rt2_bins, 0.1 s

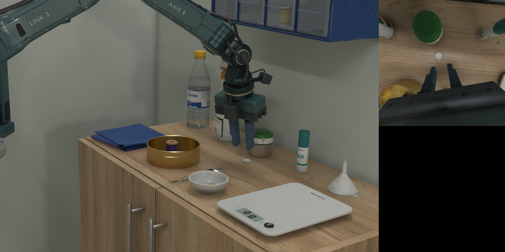R 512 353 58, 10 20 -98, 90 -44 0, 27. Camera 653 -1046 508, -18 94 -28, 98 20 2

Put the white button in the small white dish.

0 129 133 127 129 127 129 192
